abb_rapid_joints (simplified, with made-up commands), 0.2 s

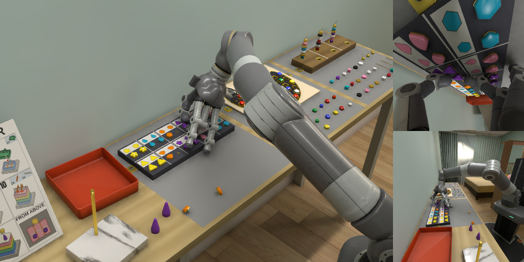R joints 0 53 -66 78 42 110 127, 670 -283 26, 38 36 -85, -64 77 4, 24, tips 0 -26 158, 30 114 165, 0 22 161, -30 113 166. Torso joints 505. Base. Camera 217 899 939, 27 -76 -59, -93 -37 5
MoveAbsJ [0.2,52.9,-66.1,78.0,42.1,109.8,126.8], v10, fine, tool0;
g_MoveTo 24.3;
Set_thumb [0.0,-25.8,157.5];
Set_index [30.3,113.6,165.5];
Set_middle [0.0,21.8,160.6];
Set_ring [-30.3,113.4,166.1];
Set_torso [505.0];
Set_base [0.0,0.0,0.0];

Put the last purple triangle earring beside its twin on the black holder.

MoveAbsJ [0.3,52.5,-66.1,77.6,41.5,110.3,127.0], v40, fine, tool0;
g_MoveTo 26.8;
Set_thumb [0.0,-28.1,158.6];
Set_index [30.3,113.3,165.7];
Set_middle [0.0,22.0,160.5];
Set_ring [-30.3,113.9,165.4];
